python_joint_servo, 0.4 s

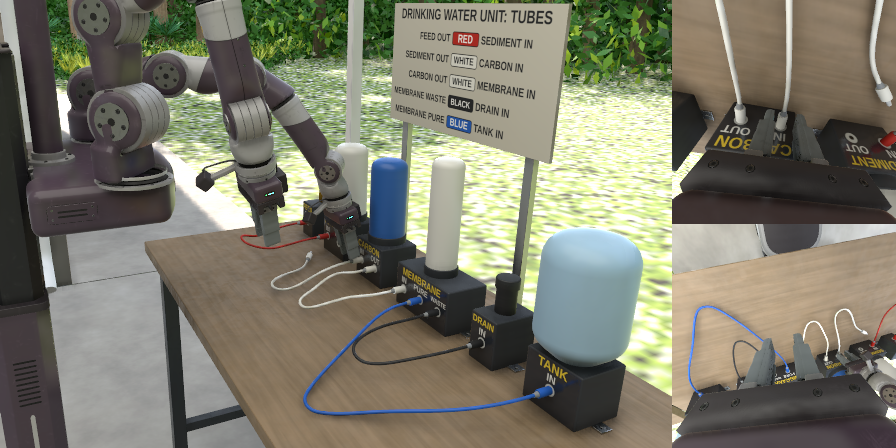R joints 40 -6 44 128 56 21 -95, 268 -277 254, 22 20 -95, -4 98 20, 28. L joints -22 77 3 64 -16 22 36, 587 -1 73, 27 0 -96, -1 100 0, 28. Torso joints 817. Base. Camera -117 -1291 636, 43 84 -32, 89 -45 2
right.servo_j([0.699, -0.107, 0.766, 2.238, 0.982, 0.364, -1.659])
right.gripper.move(0.028)
left.servo_j([-0.386, 1.343, 0.055, 1.122, -0.275, 0.384, 0.637])
left.gripper.move(0.028)
torso.move(0.817)
base.move(0.000, 0.000, 0.000)

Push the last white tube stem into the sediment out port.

right.servo_j([0.697, -0.106, 0.764, 2.238, 0.982, 0.363, -1.657])
left.servo_j([-0.357, 1.180, 0.172, 1.260, -0.507, 0.359, 1.157])
